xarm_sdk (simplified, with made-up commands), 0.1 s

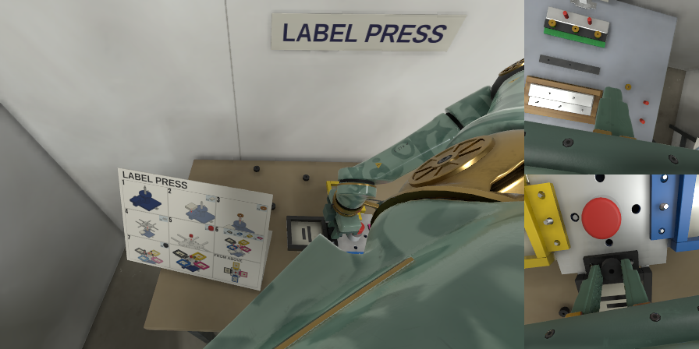R 175 -418 126, 1 0 -100, -78 63 0, 25. L 301 518 423, 30 30 -90, 71 -70 1, 0. Base. Head -43 49. Camera 79 -53 731, 48 -45 -76, -68 -73 0
right.set_servo_cartesian([175.1, -417.8, 125.5, -179.7, 0.2, -128.7])
right.set_gripper_position(195)
left.set_servo_cartesian([300.9, 518.3, 423.2, 179.6, -25.4, 45.6])
left.set_gripper_position(0)
base.move(0.0, 0.0, 0.0)
head.move(-42.9, 49.1)

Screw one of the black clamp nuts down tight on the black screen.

right.set_servo_cartesian([175.3, -417.8, 126.2, -179.7, 0.2, -114.6])
right.set_gripper_position(304)
left.set_gripper_position(3)
base.move(0.1, 0.0, 0.0)
head.move(-42.8, 49.1)
